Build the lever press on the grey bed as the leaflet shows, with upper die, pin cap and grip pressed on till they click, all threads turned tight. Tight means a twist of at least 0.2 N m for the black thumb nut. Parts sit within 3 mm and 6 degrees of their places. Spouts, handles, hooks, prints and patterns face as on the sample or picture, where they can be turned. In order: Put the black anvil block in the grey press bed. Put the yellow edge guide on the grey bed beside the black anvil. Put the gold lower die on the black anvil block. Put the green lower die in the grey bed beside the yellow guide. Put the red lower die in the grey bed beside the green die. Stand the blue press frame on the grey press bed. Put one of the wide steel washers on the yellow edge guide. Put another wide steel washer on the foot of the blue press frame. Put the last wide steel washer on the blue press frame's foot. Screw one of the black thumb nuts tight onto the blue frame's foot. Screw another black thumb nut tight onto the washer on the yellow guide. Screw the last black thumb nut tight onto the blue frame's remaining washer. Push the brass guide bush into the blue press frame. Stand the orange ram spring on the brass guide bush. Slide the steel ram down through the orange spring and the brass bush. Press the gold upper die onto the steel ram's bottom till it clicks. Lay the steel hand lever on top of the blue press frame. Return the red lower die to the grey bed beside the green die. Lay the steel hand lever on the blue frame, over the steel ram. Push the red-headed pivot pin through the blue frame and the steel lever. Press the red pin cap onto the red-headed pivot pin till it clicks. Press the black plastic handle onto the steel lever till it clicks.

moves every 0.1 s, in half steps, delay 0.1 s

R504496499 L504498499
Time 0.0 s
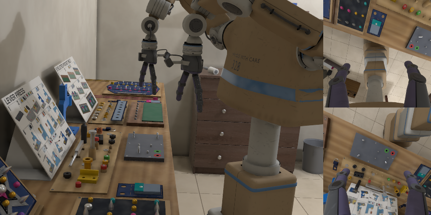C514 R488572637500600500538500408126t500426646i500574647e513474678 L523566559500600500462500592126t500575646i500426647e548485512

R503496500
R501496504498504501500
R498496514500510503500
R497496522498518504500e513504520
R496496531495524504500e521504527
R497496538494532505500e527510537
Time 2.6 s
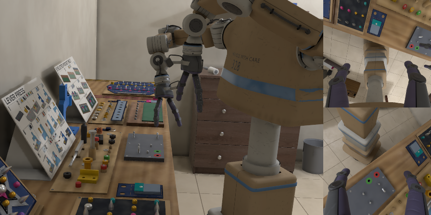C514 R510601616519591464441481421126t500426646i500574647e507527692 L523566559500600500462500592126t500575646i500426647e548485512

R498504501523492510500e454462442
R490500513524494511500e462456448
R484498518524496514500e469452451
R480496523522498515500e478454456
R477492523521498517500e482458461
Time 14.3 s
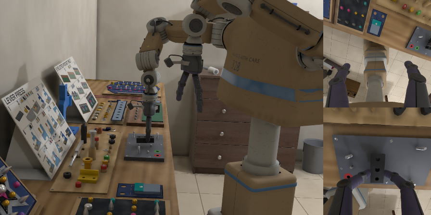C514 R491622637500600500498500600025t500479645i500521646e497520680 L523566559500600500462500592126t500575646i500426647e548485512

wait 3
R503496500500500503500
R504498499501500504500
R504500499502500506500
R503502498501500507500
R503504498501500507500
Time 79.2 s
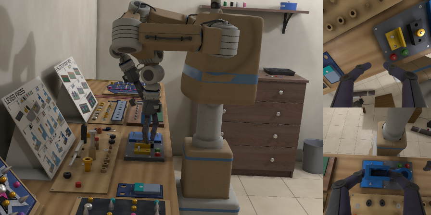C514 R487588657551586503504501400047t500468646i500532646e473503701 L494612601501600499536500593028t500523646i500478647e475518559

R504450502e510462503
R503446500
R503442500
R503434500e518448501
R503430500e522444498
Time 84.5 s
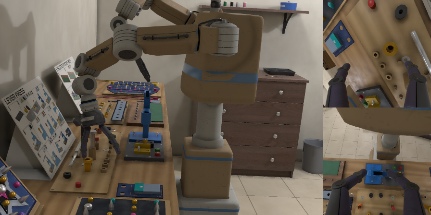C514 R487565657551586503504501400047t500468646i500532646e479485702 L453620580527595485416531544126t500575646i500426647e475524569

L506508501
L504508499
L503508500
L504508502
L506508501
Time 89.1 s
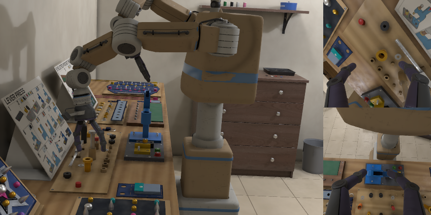C514 R487565657551586503504501400047t500468646i500532646e479485702 L443612577518597487429522567097t500558647i500444647e475516568

L455498527516564513500t500494500i500511498e501510507
L464522528514562512500t500493500i500511494e501534507
L485550522513560507500t500492500i500512489e500546500
L499566518515562506500t500492499i500513486e501546489
L514570512514556504500t500492496i500511489e504542479
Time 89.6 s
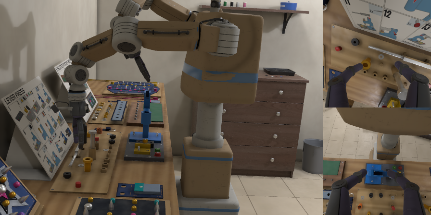C514 R487565657551586503504501400047t500468646i500532646e479486702 L433617584504600494475507597069t500548646i500463639e475522568

L518560506511544507500t500492493i500510494e505540473
L517544502507526505500t500492490i500502498e504536482
L510526500t500488487i500505499
L506510501501504502500t500490491i500503500
L504504499t500492494
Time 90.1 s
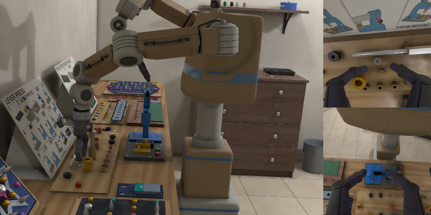C514 R487565657551586503504501400047t500468646i500532646e479485702 L435629585500600500502500600043t500533633i500474631e476528563

L504500499500500500500t500495498
Lt500500502i500501500
L504496502t500504503i500506498
Lt500497500i500501500
Li500499500
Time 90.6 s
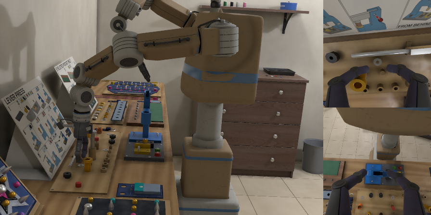C514 R487565657551586503504501400047t500468646i500532646e479485702 L436630585500600500502500600035t500530632i500478630e476528563

Lt500495498
hold
hold
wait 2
L501512502
L500526503
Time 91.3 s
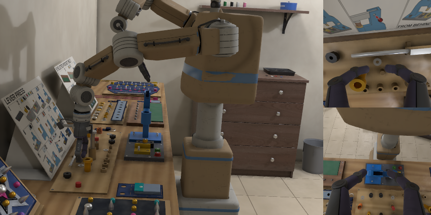C514 R487565657551586503504501400047t500468646i500532646e479485702 L435630585500600500502500600032t500525630i500476630e476529564

L500528503
L501520502
hold
hold
hold
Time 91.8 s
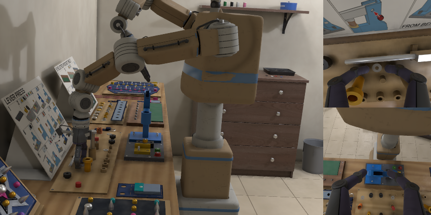C514 R487565657551586503504501400047t500468646i500532646e479485702 L435636586500600500502500600032t500524630i500476630e477533567

Lt500496500i500505500
hold
hold
Lt500497500i500504500
Li500504500
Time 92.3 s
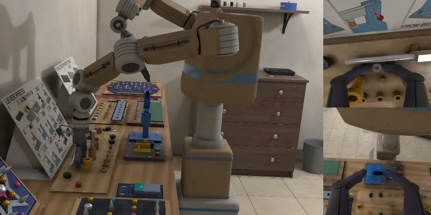C514 R487565657551586503504501400047t500468646i500532646e479485702 L435636586500600500502500600023t500520630i500481630e477533567

Li500504501
Lt500497501i500504501
Lt500497501i500504501
L506500501t500496500i500505500
Lt500501500i500501500
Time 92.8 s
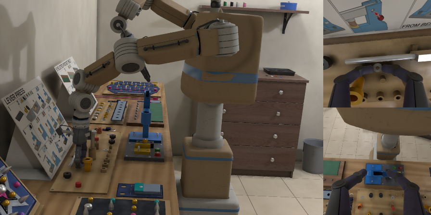C514 R487565657551586503504501400047t500468646i500532646e479485702 L435636586500600500502500600015t500517630i500485631e477533567

L506500501t500499499i500504498
L506498501t500498498i500505497
hold
Lt500497499i500505498
hold
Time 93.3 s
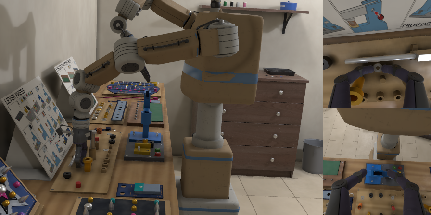C514 R487565657551586503504501400047t500468646i500532646e479485702 L435636586500600500502500600015t500518630i500486630e477533567

hold
L503488500
L503478500
L500460500
L496442498500498500500
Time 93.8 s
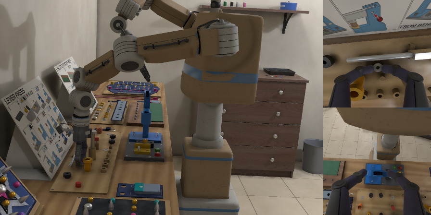C514 R487565657551586503504501400047t500468646i500532646e479485702 L434632586500600500502500600015t500518630i500486630e476530566

L484416500498490501500
L481400505500480503500
L496402514500470503500
L523416525498464501500
L560434544498452501500
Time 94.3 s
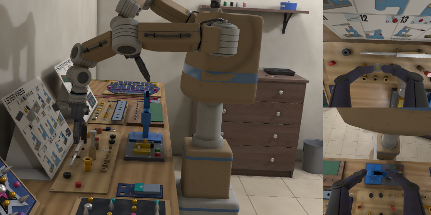C514 R487565657551586503504501400047t500468646i500532646e479485702 L433611588498600499483500599015t500518630i500486630e475516561

L589444558500440500500e503466478
L610464566501430502500e503466495
L617484568500426500500e500476513
L626504569502422499500e498492530
L623516569503424498500e495508539
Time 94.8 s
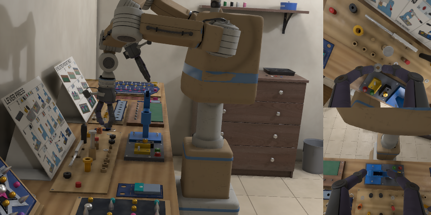C514 R487565657551586503504501400047t500468646i500532646e479486702 L459603604496600498430499572015t500518630i500486630e476509560

L616536564503428495500e495526552
L607552558503434495500e495546555
L584564546502446496500
L559568533502460496500
L532552518502476499500
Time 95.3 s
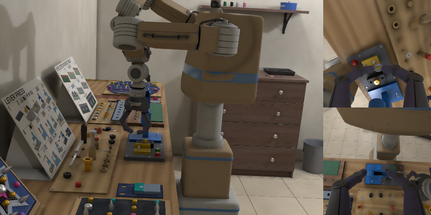C514 R487565657551586503504501400047t500468646i500532646e479486702 L482617617500600499404500528015t500518630i500486630e475521573

L515532506
L506516501
L503506500500498500500
hold
L502498499500500500500
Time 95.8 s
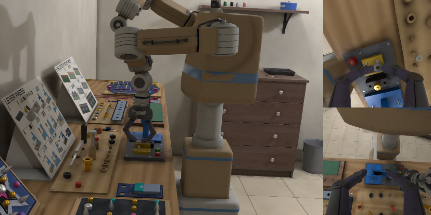C514 R487565657551586503504501400047t500468646i500532646e479486702 L483622618500600499403500523015t500518630i500486630e475525574

hold
hold
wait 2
L500498500
hold
L500498500
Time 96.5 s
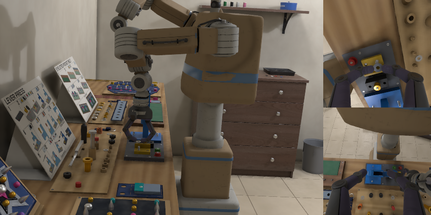C514 R487565657551586503504501400047t500468646i500532646e479486702 L483622618500600499403500523015t500518630i500486630e475525574

hold
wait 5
L504500499501500502500
L506502498504500502500
L506504498504500502500
L506506498504500502500
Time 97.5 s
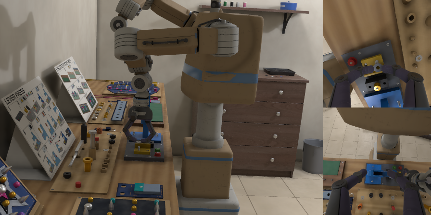C514 R487565657551586503504501400047t500468646i500532646e479486702 L483623618499600501403499523015t500518630i500486630e475526573

L504508499
L504508499
L502508499501500502500
L503508500
L503510500
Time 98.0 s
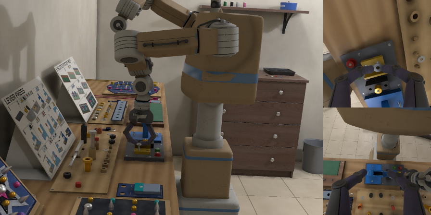C514 R487565657551586503504501400047t500468646i500532646e479486702 L484625618498600503403497523015t500518630i500486630e476528572

L503508500
L503508500
L502508499
L502508499
L502508499
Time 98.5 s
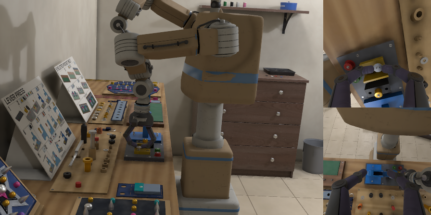C514 R487565657551586503504501400047t500468646i500532646e479486702 L484628618498600503403497523015t500518630i500486630e476530572

L503508500
L503506500
L503504500
Lt500496498i500504499
hold
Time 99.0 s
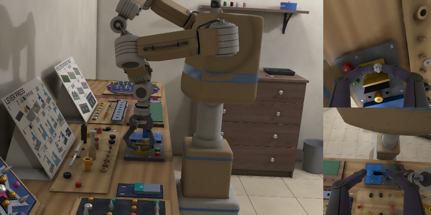C514 R487565657551586503504501400047t500468646i500532646e479486702 L484630618498600503403497523015t500518630i500486630e476531572

hold
Lt500498499i500502500
L501498502t500501500i500501500
Lt500502500i500498500
Lt500505500i500495500
Lt500505500i500491500
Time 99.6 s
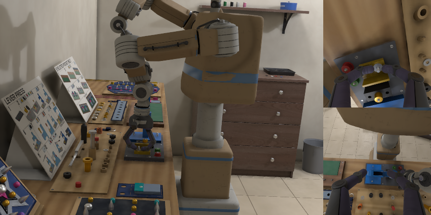C514 R487565657551586503504501400047t500468646i500532646e479486702 L484630618498600503403497523017t500519630i500486630e476531572

L502496499t500504500i500490500
Lt500503500i500491501
Lt500501500i500495501
L503498500i500500501
Lt500499500i500502500
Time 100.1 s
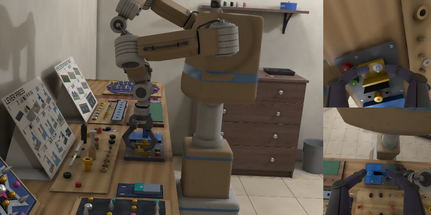C514 R487565657551586503504501400047t500468646i500532646e479486702 L484630618498600503403497523032t500524630i500476630e476531572

L503490500
L503476500
L498466491500504500500
L494464479500510500500
L485472456499520498500
L473484427499532498500
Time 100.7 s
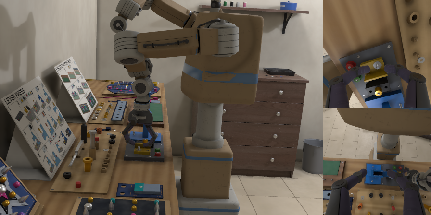C514 R487565657551586503504501400047t500468646i500532646e479486702 L483624615498600503404497528029t500523630i500477630e475526567

L462492403497544500500
L456492387498554501500e513468406
L456492387498556501500e518462410
Re500502497 L456492387497556500500e523470413
Re502502499 L460494397497550500500e530492418
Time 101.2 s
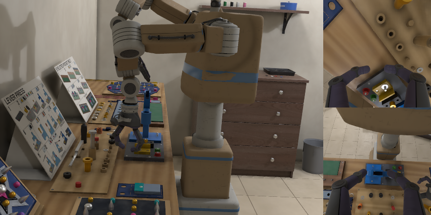C514 R487565657551586503504501400047t500468646i500532646e479486702 L472622589499600502424498564029t500523630i500477630e479518544

L466492412497538500500e526500433
L478496436498526501500e519500457
L485496458498516501500
L491494479498508501500
hold
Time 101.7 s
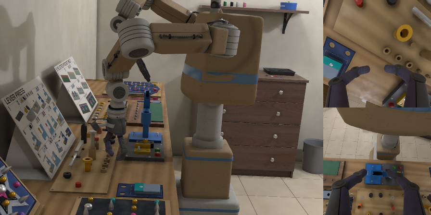C514 R487565656551586503504501400047t500468646i500532646e479485702 L466621572500600501442499582029t500523630i500477630e484517533

hold
L502496503500500500500
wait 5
L502498503
hold
hold
hold
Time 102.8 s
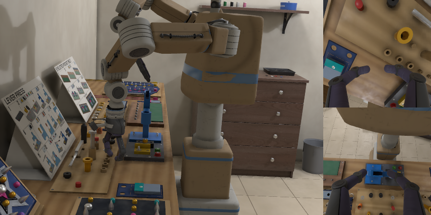C514 R487565657551586503504501400047t500468646i500532646e479486702 L465621571500600501443499582029t500523630i500477630e484517533

B499497496
B497488484
B493475466
B489462450
B485453437
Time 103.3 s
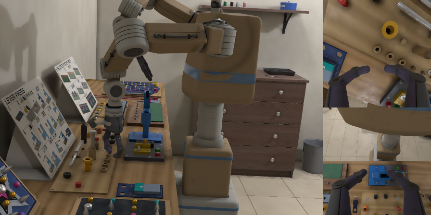C514 R491565671551586499495502400047t500468646i500532646e488486718 L462622587500600502451499587029t500523630i500477630e477517549

B484449432
B484448430
B485451435
L500498497 B488461447
B491471461
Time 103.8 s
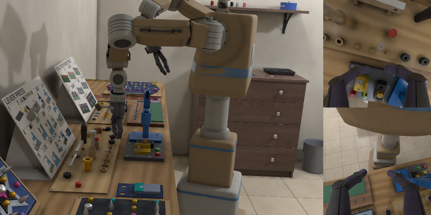C514 R509565709549586487473501404047t500468646i500532646e515486754 L462621634500600501472499596029t500523630i500477630e468517591

B496485480
hold
hold
hold
hold
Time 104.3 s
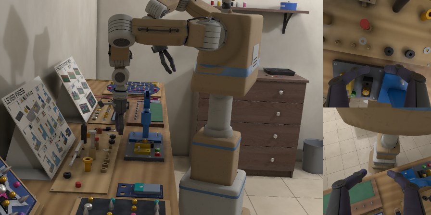C514 R512565713549586485469501405047t500467646i500532646e520486758 L462622640500600501475499597029t500523630i500477630e467517598

hold
hold
hold
hold
hold
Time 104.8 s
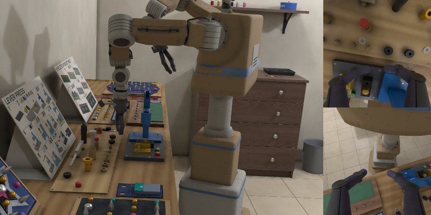C514 R512565713549586485469501405047t500467646i500532646e520486759 L462621641500600501475499597029t500523630i500477630e467517598

hold
L491502489500506500500t500501500i500499500e501510492
L477510475498514501500e504522479
L464522457498526501500
L456528448498534501500t500501500
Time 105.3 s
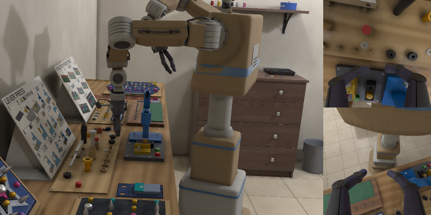C514 R512565713549586485469501405047t500467646i500532646e520486759 L459623637500600501481499598031t500524630i500477630e467519596

L459522451498530501500e505522478
L469514464498518501500
L483510478500508500500
L494510492
L500508500
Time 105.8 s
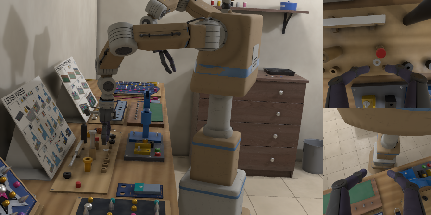C514 R512565713549586485469501405047t500467646i500532646e520486759 L450629627500600500499500600032t500524630i500476630e469523590

L503504500
hold
hold
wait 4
L505512503
L508528504500502503500
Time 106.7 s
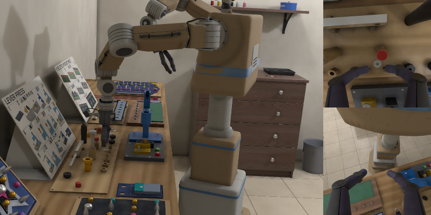C514 R512565713549586485469501405047t500467646i500532646e520486759 L450630627500600500499500600032t500525630i500476630e469524590

L507530502
L506520501
L503508500
hold
hold
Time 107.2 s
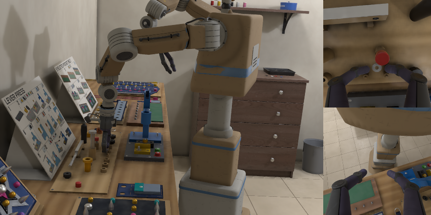C514 R512565713549586485469501405047t500467646i500532646e520486759 L451636628499600500500500600032t500524630i500476630e469528592

Lt500495501i500504501
hold
L503498500t500495500
Li500505500
Lt500498500i500505500
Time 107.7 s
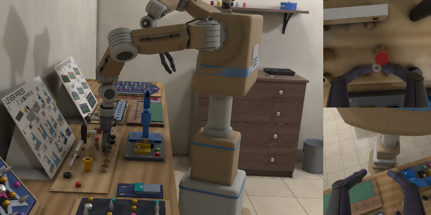C514 R512565713549586485469501405047t500467646i500532646e520486759 L451636628499600500500500600022t500519630i500480630e469528592

Lt500498500i500505500
Lt500497500i500504500
Lt500497500i500504500
Lt500501500i500500501
Lt500500499i500503498
Lt500498498i500505497
Lt500498499i500504498
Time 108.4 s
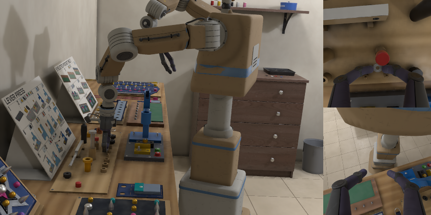C514 R512565713549586485469501405047t500467646i500532646e520486759 L451636628499600500500500600016t500518629i500485630e469528592

Lt500497499i500505498
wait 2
L503490500
L504482502
L507468509499502498500
L513458523500504497500
